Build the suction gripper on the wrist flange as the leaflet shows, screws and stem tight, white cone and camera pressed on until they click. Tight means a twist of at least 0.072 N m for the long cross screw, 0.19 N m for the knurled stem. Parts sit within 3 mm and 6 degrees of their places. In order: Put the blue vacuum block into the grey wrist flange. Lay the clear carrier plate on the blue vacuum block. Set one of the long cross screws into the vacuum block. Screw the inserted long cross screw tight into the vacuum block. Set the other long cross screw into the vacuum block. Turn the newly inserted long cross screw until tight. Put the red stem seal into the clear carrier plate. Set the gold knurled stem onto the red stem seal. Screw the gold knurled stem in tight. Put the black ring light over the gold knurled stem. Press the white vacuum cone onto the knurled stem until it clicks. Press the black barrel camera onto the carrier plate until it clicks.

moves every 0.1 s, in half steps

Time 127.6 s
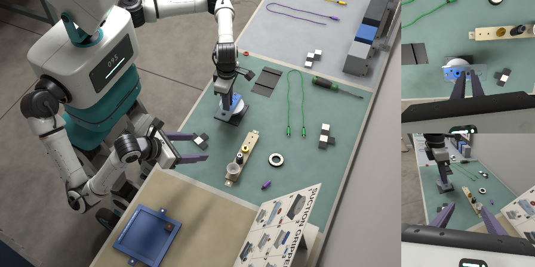C554 R483765431566563541552500415080e392781398 L507790490500600500473500404016e502730565

L500502500498394500500
L500500500500392500500
L498500500500392502500
L500500500500392500500
L500500500500394500500e500498498
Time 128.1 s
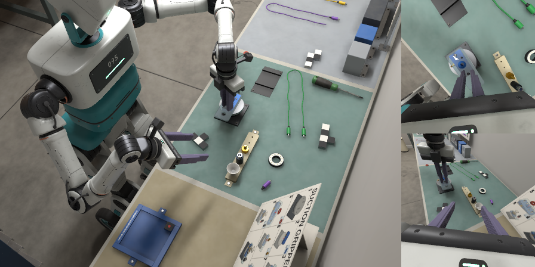C554 R483765431566563541552500415080e392781398 L507790490500600500569500428016e502730565

L500500500498394500500
L500500500500418500500
L500502500500462500500
L500502500500490500500
hold
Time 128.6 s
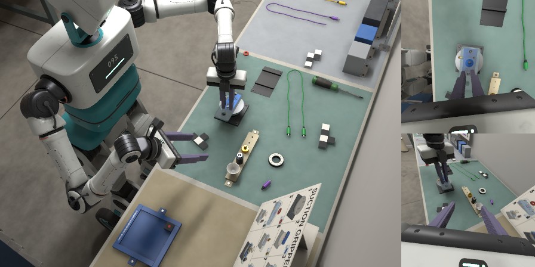C554 R483765431566563541552500415080e392781398 L507790490501600500598499478016e502730565

hold
L500500500500502500484
hold
L500500500500500500500
hold
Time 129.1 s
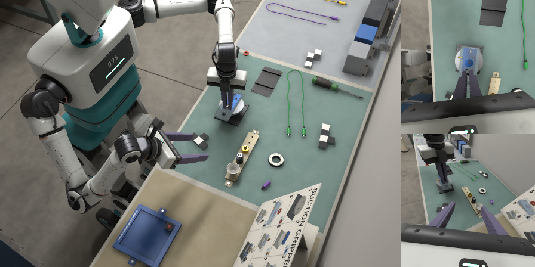C554 R483765431566563541552500415080e392781398 L507790490500600500597500477008e502730565

hold
hold
L500500500500524500500
L500500500500568500500
L498500500500598500500
L498500500502606500500e500496498
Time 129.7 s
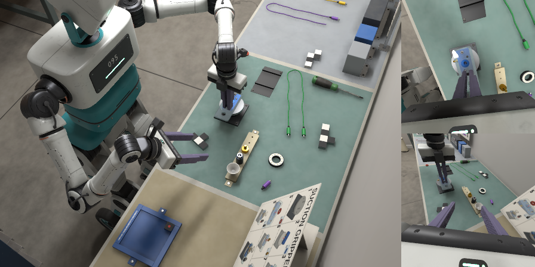C554 R483765431566563541552500415080e392781398 L507790490500600500578499437008e502730565

L498500500502608500500
L498500500500608500500
L498500502500606500500
L498500502500606500500
L498500502502608500500
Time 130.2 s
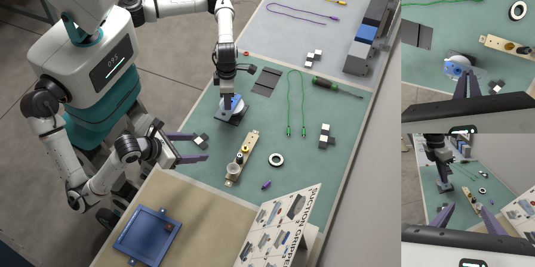C554 R483765431566563541552500415080e391781398 L507790490500600500486500401008e502730565

Re500500498 L498500502502608500500e500494500
L498500502502608500500
L498500502502608500500
L498500502502608500500
L500500502500608500500
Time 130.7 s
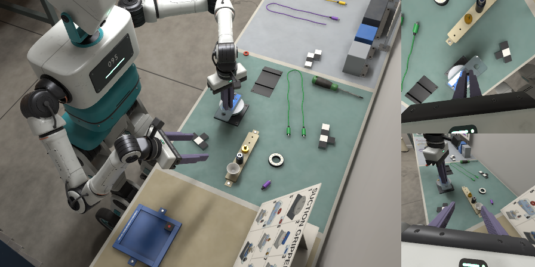C554 R483765431566563541552500415080e392781398 L507790490500600500407500462008e502729565

L500500502500606500500
L500500502502606500500
L500500502502608498500
L500500502502608498500e500496498
L500500502502606500500
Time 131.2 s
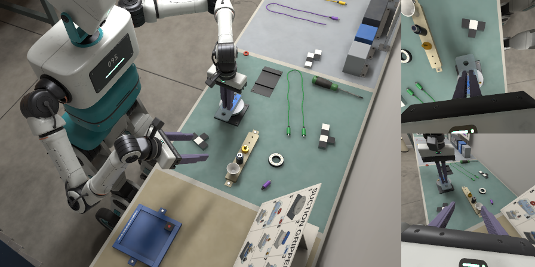C554 R483765431566563541552500415080e391781398 L507790490500600500420501561008e502729565

L500500502502606500500
L500500502500608500500
L500500502500608500500
L500500502502608498500
L500500502502608498500
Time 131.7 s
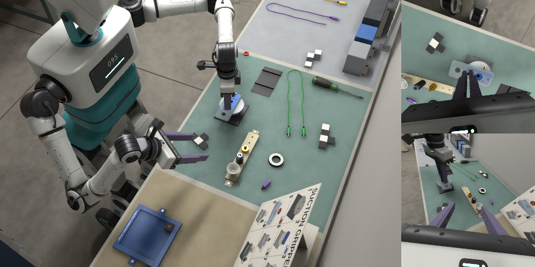C554 R483765431566563541552500415080e391781398 L507790490501600499511501599008e502729565

Re500500498 L500500502502608500500e500492498
L500500502502608500500
L502500500502608498500
L502500500500608498500
L500500500500582500500
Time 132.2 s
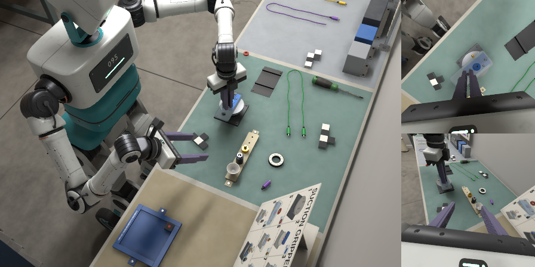C554 R483765431566563541552500415080e391781398 L507790490500600500591500541008e502729565

L500500500500538500500
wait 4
L500500498
hold
hold
L501502496500500500540
hold
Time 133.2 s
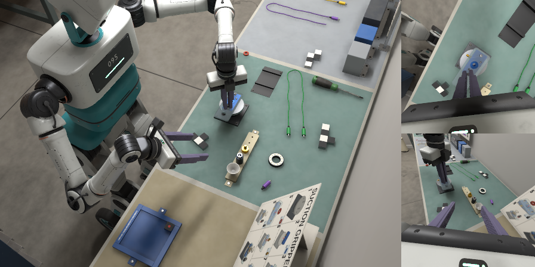C554 R483765431566563541552500415080e391781398 L507790490500600500597500525008e502729565

hold
hold
hold
hold
hold
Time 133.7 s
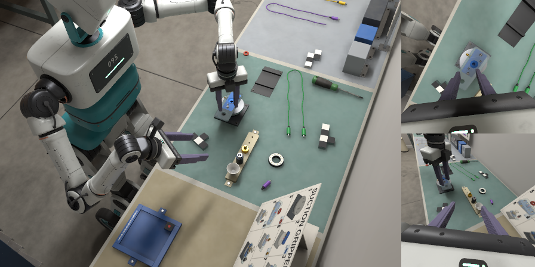C554 R483765431566563541552500415080e391781398 L507790490500600500597500525048e502729564

hold
L498500502500476500500
L498500502500432500500
L500498500500402500500
L500498500498392500500
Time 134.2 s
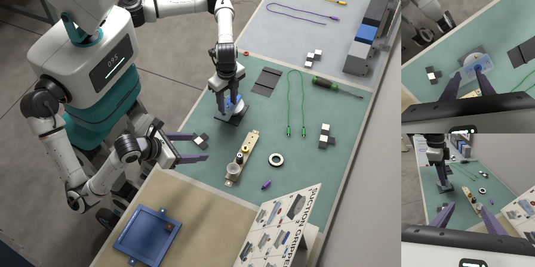C554 R483765431566563541552500415080e391781398 L507789490500600500569500572048e502729564

L500498500498392500500e501492504
L502496500500392500500
L502496500500392502500
L500496500498392502500
L500498500498392500500
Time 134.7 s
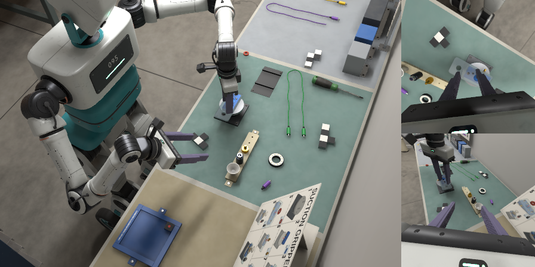C554 R483765431566563541552500415080e392781398 L507789490500600500472501596048e502728565

L500498500500392500500
L498498500500392500500
L500498500500394500500
L500498500498394500500
L500496500498392500500e502492502
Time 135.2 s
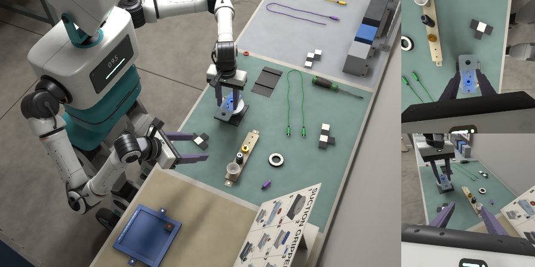C554 R483765431566563541552500415080e392781398 L507788490501600500403501525048e502729564

L500496500498392502500
L500498500498392502500
L500498500500392500500
L500498500500392500500
L500498500500392500500
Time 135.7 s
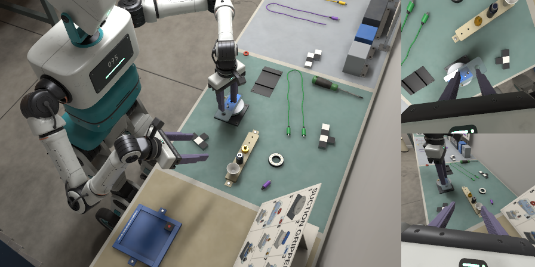C554 R483765431566563541552500415080e392781398 L507787490500600500430500428048e502728565

L500498500500392500500
L500496500500394500500e502494500
L500498500498394500500
L500494500498416500500
L500490500500460500500
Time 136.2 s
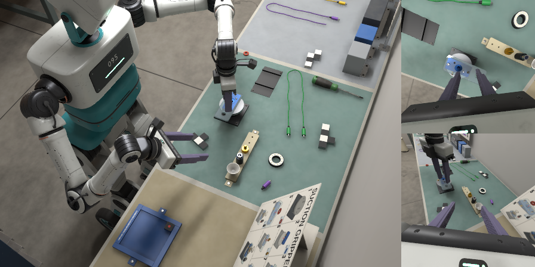C554 R483765431566563541552500415080e391781398 L507786490500600499512499401048e502727565

L502484502
L502476511502498498500
L507478526505494493500
L512486543506488489500
L519498562509482485500
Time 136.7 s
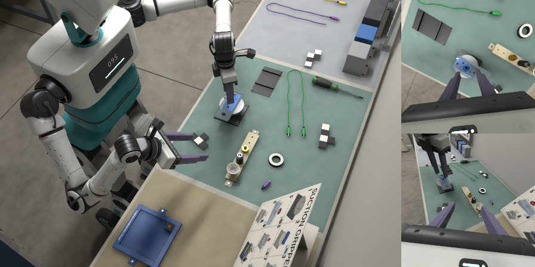C554 R483765431566563541552500415080e391781398 L509781497507600504520502402048e501725568

L522510577511478482500
L523516584514476480500e487496548
L523516584514476480500e485496546
L523516584514476480500
L523516586514476480500
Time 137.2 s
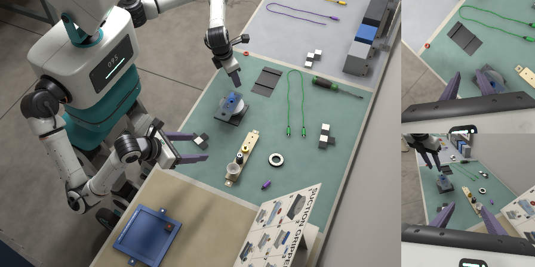C554 R483765431566563541552500415080e392781398 L515786521523595519543508410048e497724582

L521516585514476480500
L521514585514476478500
L523514586514476478500
L521514585514476480500
L521514585514476480500
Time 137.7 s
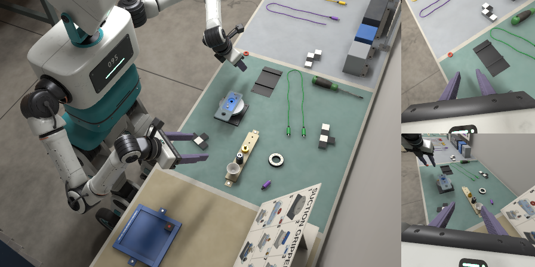C554 R483765431566563541552500415080e392781398 L521790545535586538564508424048e491727593

L521514585514474480500
L519514585514476480500e480504529
L519512585514476480500e481500527
L516512576512478480500
L516512566511482484500
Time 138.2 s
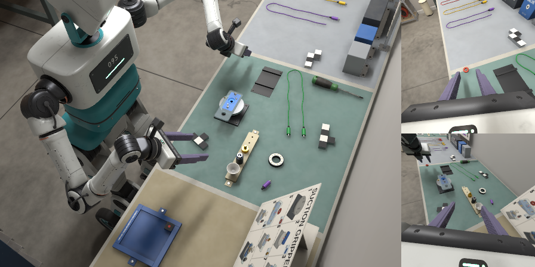C554 R483765431566563541552500415080e392781398 L526794568539573556581502441048e485729601

L513512553508486487500
L508512536506490491500
L505510519
L502506509502498498500
L502504502
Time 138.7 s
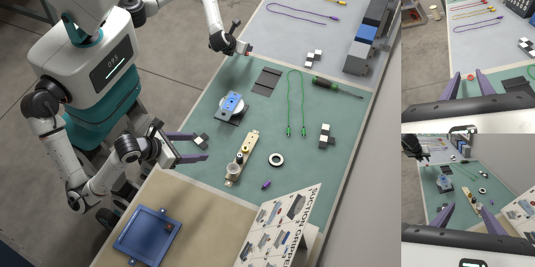C554 R483765431566563541552500415080e392781398 L528796575539568562585500447048e483731604

hold
hold
hold
L502504500500500500490
L504510501
L506516501
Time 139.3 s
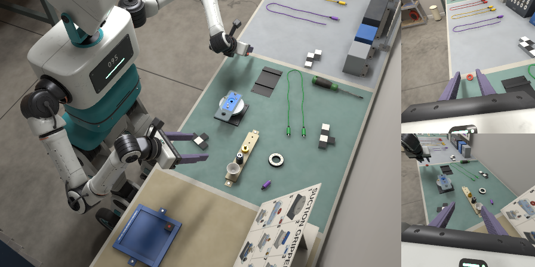C554 R483765431566563541552500415080e392781398 L528798575539568562585500447048e484731603

L508522503498500502500
L507524505
L507522507500502500500
L505518505
L504514503
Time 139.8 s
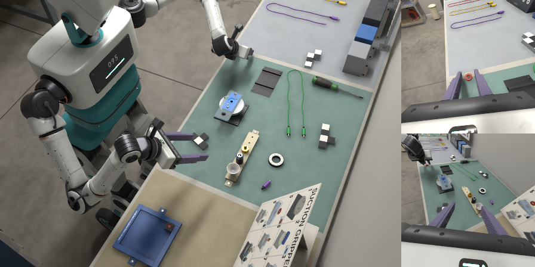C554 R483765431566563541552500415080e392781398 L530804576539569561584500446038e484732603

L502508502
L502504502
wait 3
L500500500500500500495
hold
hold
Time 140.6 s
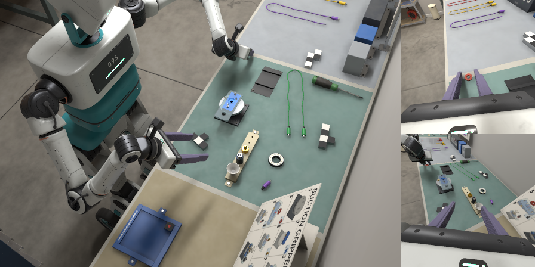C554 R483765431566563541552500415080e392781398 L530804577539569561584500446038e484733603

hold
L500500498500500500495
hold
L500500500500500500495
hold
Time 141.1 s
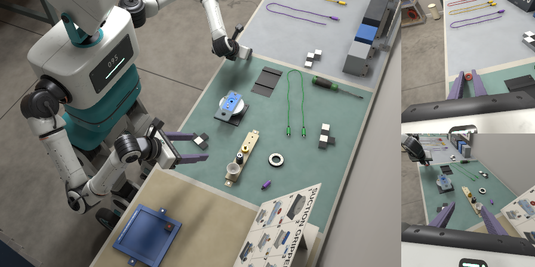C554 R483765431566563541552500415080e392781398 L530804577539569561584500446024e484733603

L500500500500500500495
hold
L500496500
L500490500500500500495
L500478500
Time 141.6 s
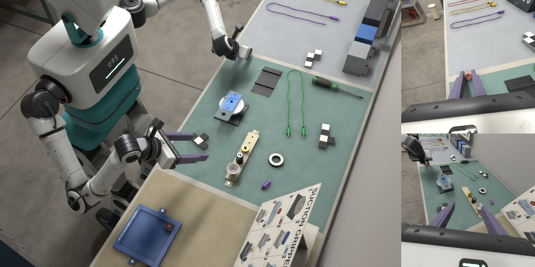C554 R483765431566563541552500415080e392781398 L530803577539569561584500446021e484732603

L498464500
L495456493500502500505
L495454481500506500500
L490460457500512500500
L482470432500520500500
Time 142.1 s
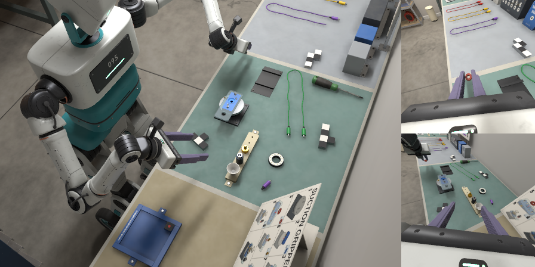C554 R483765431566563541552500415080e392781398 L529792571542569558581500442020e484730604

L477478414502528500500e534490457
L473482402502532500500
L472484395500532500500e543490435
Re500500500 L471488393500534500500e540482428
L471488393500534500500e538474424
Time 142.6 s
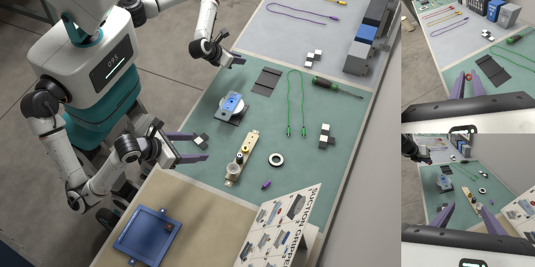C554 R483765431566563541552500415080e392781398 L522787544558568544560500420020e495727587

L469486393500534502500e533462419
L469486393498534502500e525446411
L471486395500534500500e517434408
L473488405500530500500e506434412
L476492418500524502500e497438426
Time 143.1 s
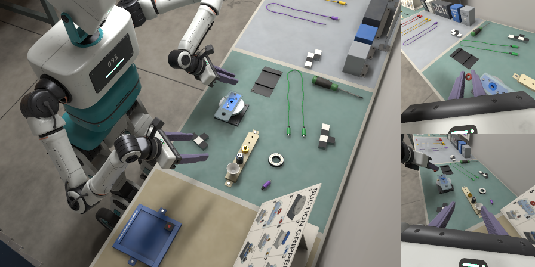C554 R483765431566563541552500415080e392781398 L514783515569568523532500405020e501712562

L483496440500520502500e493458448
L489500461498514502500e495482473
L493504480
L498506491500502500500
L500504498
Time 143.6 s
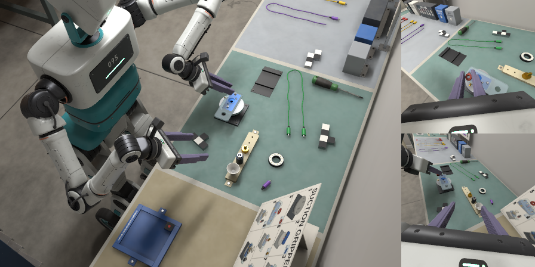C554 R483765431566563541552500415080e392781398 L511783505571569516521500402020e500707553

hold
hold
hold
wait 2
L501502492
L503502482
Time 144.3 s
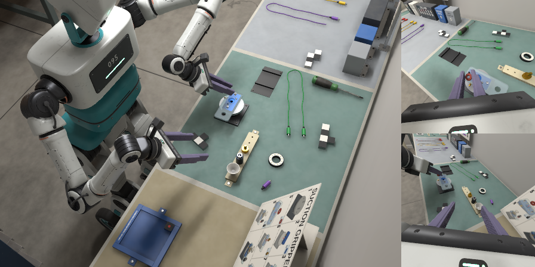C554 R483765431566563541552500415080e392781398 L511784505571569516521500402020e500707552

L505504472
L505506470
L504508478
L503512486498502500500
L501512492
